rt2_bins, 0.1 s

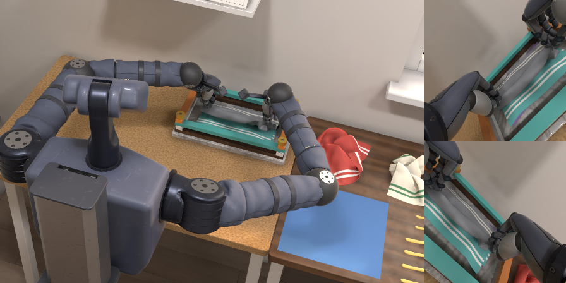R 652 -276 865, 8 0 -100, 97 22 8, 0, tips 15 32 123, 21 45 124, 5 43 124, -13 47 122, -28 49 110. L 648 -89 864, 9 0 -100, -97 24 -8, 0, tips 14 -40 122, 21 -46 124, 2 -46 125, -13 -47 122, -28 -49 110. Base. Camera -839 -427 2144, 71 15 -69, 28 -96 8

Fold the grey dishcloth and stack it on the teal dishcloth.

0 124 128 125 128 132 128 255 128 128 128 128 128 128 128 128 128 128 128 128 128 128 128 125 128 125 128 132 128 255 128 128 128 128 128 128 128 128 128 128 128 128 128 128 128 128 128 128
